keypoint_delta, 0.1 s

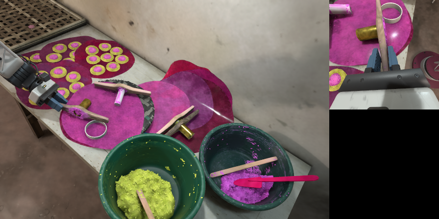R -323 781 628, 80 49 -35, -31 -16 -94, 21. Camera 857, 8 77 63, 99 -10 0

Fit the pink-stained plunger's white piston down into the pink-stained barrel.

R500500500499499496501501504
